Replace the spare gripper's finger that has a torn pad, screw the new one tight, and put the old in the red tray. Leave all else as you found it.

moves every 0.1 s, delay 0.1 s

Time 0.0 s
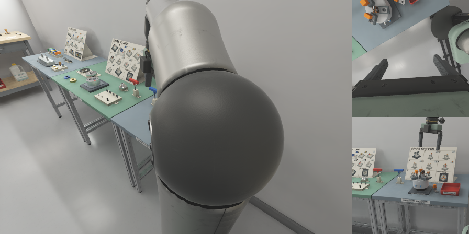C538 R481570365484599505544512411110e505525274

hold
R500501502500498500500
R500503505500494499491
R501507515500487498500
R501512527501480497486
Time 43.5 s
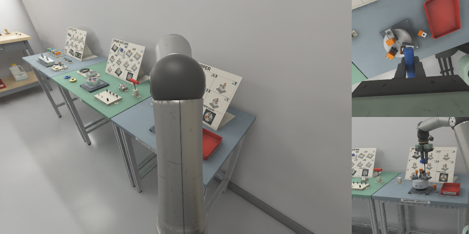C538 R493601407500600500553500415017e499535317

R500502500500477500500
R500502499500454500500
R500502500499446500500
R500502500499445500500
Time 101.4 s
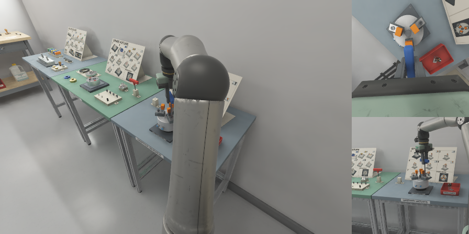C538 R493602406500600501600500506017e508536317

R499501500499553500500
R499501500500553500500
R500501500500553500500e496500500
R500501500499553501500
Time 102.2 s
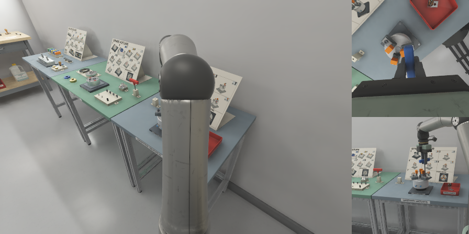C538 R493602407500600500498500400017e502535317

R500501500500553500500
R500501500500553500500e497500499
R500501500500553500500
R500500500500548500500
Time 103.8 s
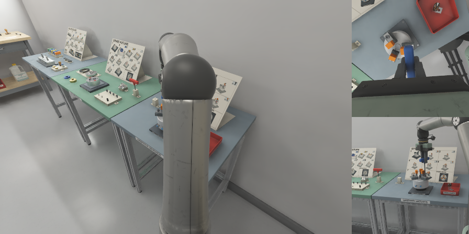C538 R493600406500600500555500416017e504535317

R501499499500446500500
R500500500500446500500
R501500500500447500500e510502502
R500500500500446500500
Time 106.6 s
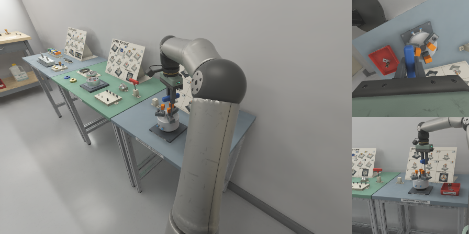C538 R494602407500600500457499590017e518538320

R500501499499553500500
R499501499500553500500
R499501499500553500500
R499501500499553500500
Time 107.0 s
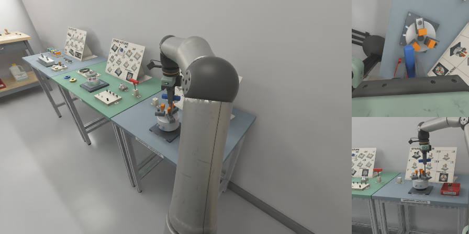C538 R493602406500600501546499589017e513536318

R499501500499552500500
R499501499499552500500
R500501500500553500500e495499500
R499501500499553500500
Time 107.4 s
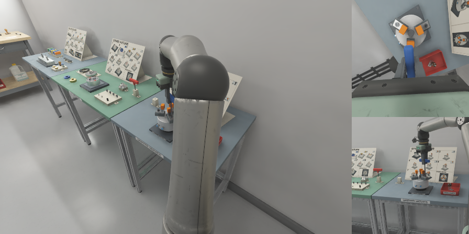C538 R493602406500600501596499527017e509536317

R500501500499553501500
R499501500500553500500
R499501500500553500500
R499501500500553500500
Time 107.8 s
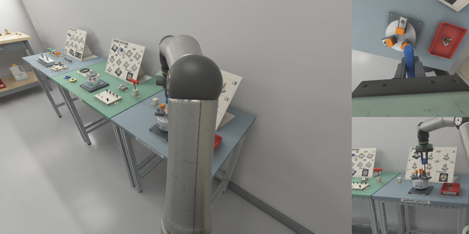C538 R493602407500600500585500447017e505536317

R499501500500553500500
R500501500500553500500e496500501
R500501500500553501500
R500501500500553501500
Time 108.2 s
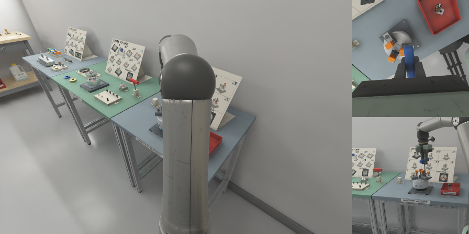C538 R493602407500600500519500402017e503535317

R500501501499553500500
R500501501499553500500
R500501500500553500500
R500501500500553500500
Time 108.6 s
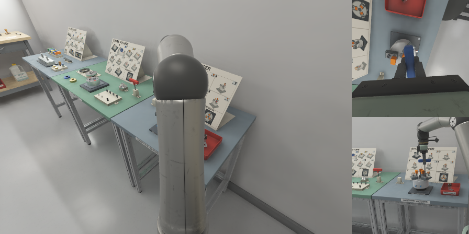C538 R493602407500600500441500419017e499535317

R500500500500548500500e497500500
R500496500500526500500
R500493500500501500500
R500493500500484500500
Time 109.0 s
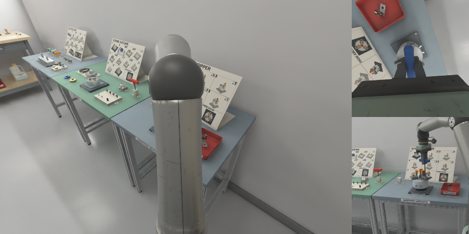C538 R493601407500600500414500449017e499535317

R500498500500474500500
R500499500500462500500
R499499500500451500500
R499500500500447500500
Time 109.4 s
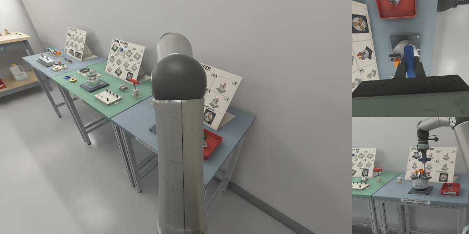C538 R493600407500600500455500411017e500535317

R500500499500446500500
R500500499500446501500
R500500500500447500500e510501501
R500500500500447500500
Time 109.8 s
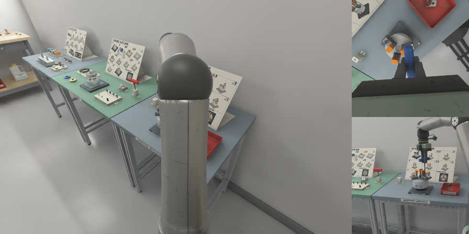C538 R493600407500600500536500407017e503535317

R500500499499446500500
R500500499500446500500
R500500500500446500500
R501500500500446500500
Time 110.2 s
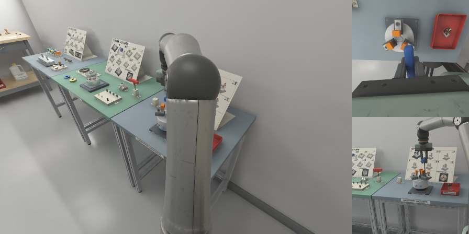C538 R493600406500600500594500465017e506536317

R500500500500447500500
R501500499500447500500e510501501
R501500500500446500500
R501500500500446500500
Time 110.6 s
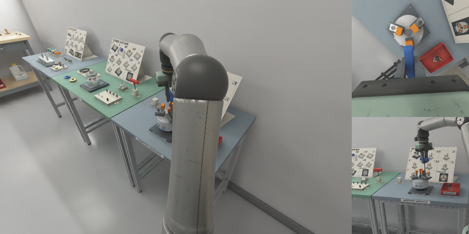C538 R493600406500600500589500545017e510536318

R500500500500446500500
R500500500500447500500
R500500501500447500500
R500500501500446500500e512503503
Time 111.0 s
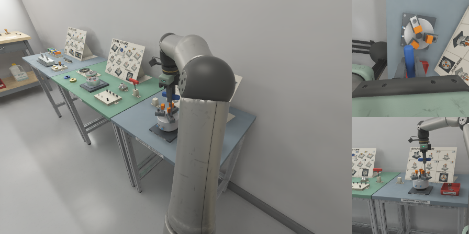C538 R493600406500600500536500593017e512537318

R501500501500446500500
R501500501500446500500
R499499500500446500500
R500500500500447500500
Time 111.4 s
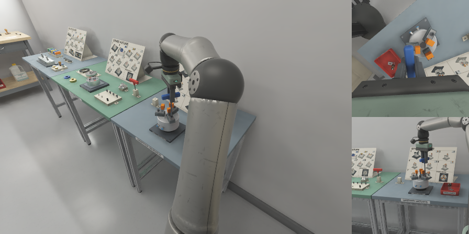C538 R494600407500600500445500584017e518538320

R500500500500450501500
R500500500500467501500e510504503
R500501500500485500500
R500505500
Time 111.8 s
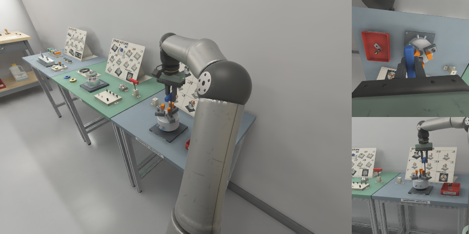C538 R493600407500600500411500546017e521540321

R500507500500499500500
R500505500
R500502500500500500500
hold
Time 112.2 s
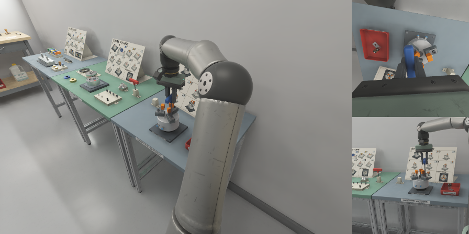C538 R493602407500600500410500545017e522540321

hold
R500501500500523500500
R500501500500546500500
R500502499500553500500
R500501499500553500500
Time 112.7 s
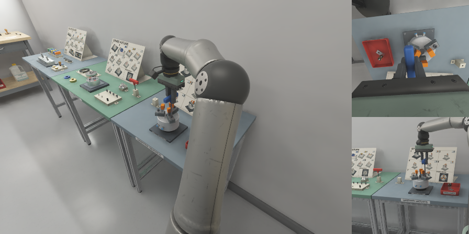C538 R494602407500600500439500579017e518538320

R500501500499553500500
R499501500499553500500e492499500
R499501499500553500500
R499501499500553500500
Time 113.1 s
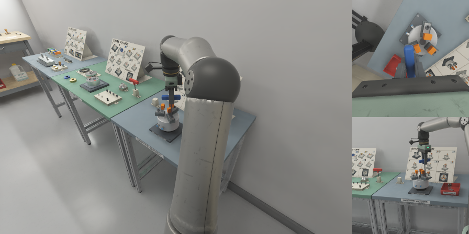C538 R493602407500600500517500599017e513537318

R499501500499553500500
R499501500499553500500
R499501499500553500500
R499501499500553500500e495499499
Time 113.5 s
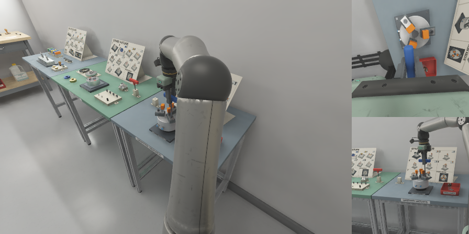C538 R493602406500600500578500563017e510536318

R499501500499553500500
R500501500499553501500
R500501500500553501500
R499501500500553500500
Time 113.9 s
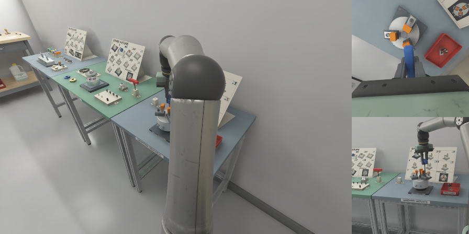C538 R493602406500600500597500475017e506536317

R499501500499553500500
R499501500499553500500
R500501500500552500500
R500501500500552500500e497499500
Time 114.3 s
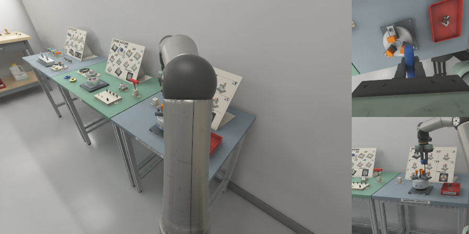C538 R493602407500600500548500412017e502535317

R500501500500553500500
R500501501500553501500
R500501501500553500500
R500501500500553500500
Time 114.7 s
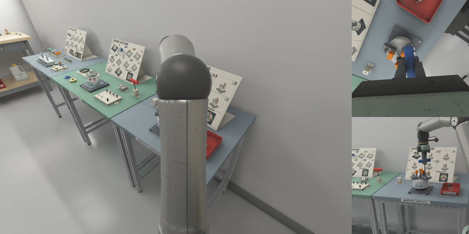C538 R493603407500600500468500405017e500535317

R500501500500553500500
R500500500500549500500
R500497500499526500500
R500493500500503500500
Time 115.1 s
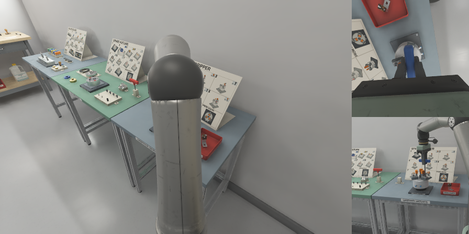C538 R493603407500600500413500451017e497535317

R500492500500496500500
R500497500500494500500
R500500501500476500500
R500500500500456500500e509500500
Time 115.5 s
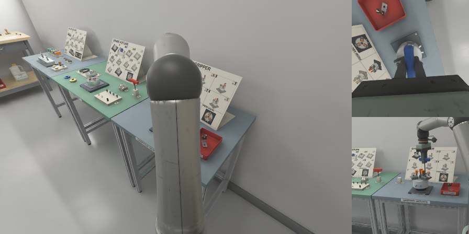C538 R493601407500600500418500442017e498535317

R500500499500448500500
R500500500500446500500
R499500500500446500500
R499500500500447501500
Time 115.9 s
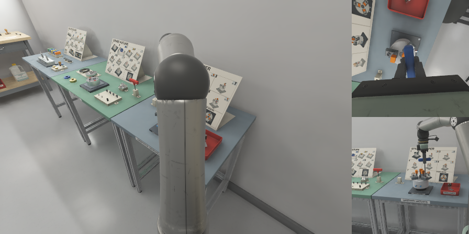C538 R493601407500600500485500401017e501535317

R500500499500446501500
R500500499500446500500
R500500499500447499500
R500500500500447500500e509501501
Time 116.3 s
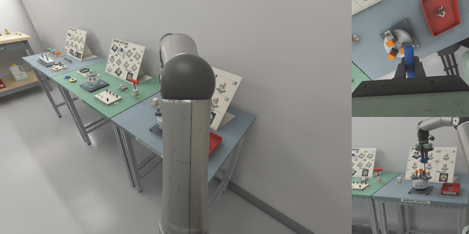C538 R493601406500600500563500422017e504535317

R500500500500446500500
R501500500500446500500
R500500499500446500500
R501500500500446500500
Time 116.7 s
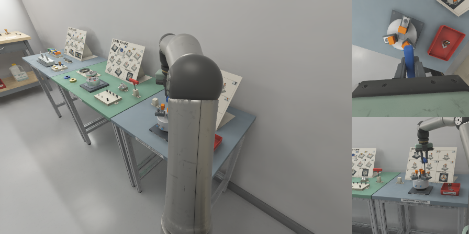C538 R493601406500600500600500494017e507536317

R501500500500446500500e510502502
R500500500500447500500
R501500500500447500500
R500500500500446500500
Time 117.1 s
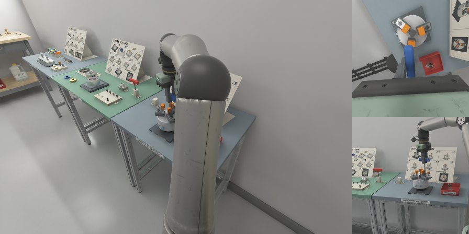C538 R493601406500600500571500570017e511536318

R500499500500446500500
R500499500500450500500
R500500500500467500500e508502502
R500501501500485500500
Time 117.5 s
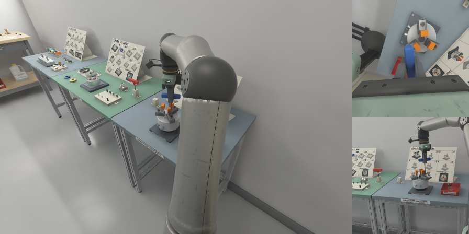C538 R493600406500600500502500600017e514537319

R500505500500495500500
R499508500
R500505500
R500502500500500500500
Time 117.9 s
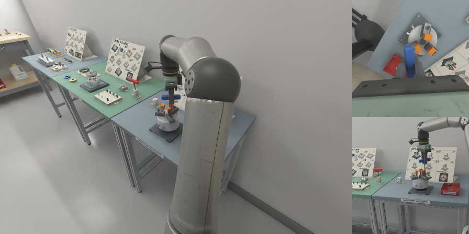C538 R493603407500600500494500600017e515537319

hold
hold
R500501500500522500500
R500501499500544500500
R500501499500551500500
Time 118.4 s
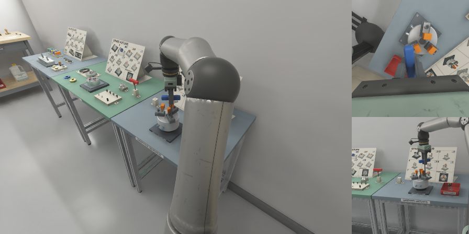C538 R493603407500600500508500600017e514537319

R500501500499551500500
R500501500499551500500
R500501499500551500500
R500501499500551500500e496499499
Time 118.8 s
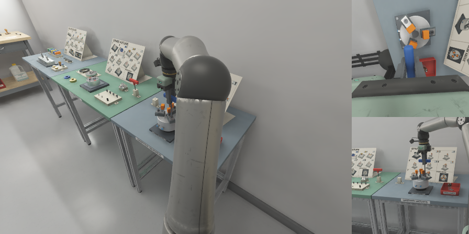C538 R493603406500600500576500565017e510536318

R499501500499549500500
R500501500499542500500
R499501500500534500500
R499501500500531500500
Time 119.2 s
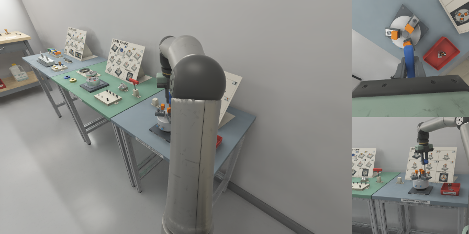C538 R493603406500600500600500493017e507536317

R499501500500530500500
R499501500500523500500
R500500500500490500500
hold
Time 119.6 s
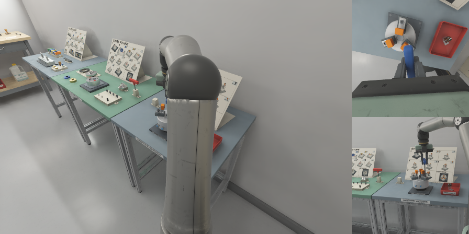C538 R493603406500600500593500464017e506536317

hold
hold
hold
R500500500500498500500
R500500500500496500500
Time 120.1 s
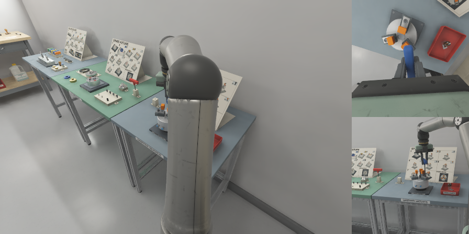C538 R493603406500600500597500476017e506536317

R500500500500495500500
R500500500500495500510
hold
hold
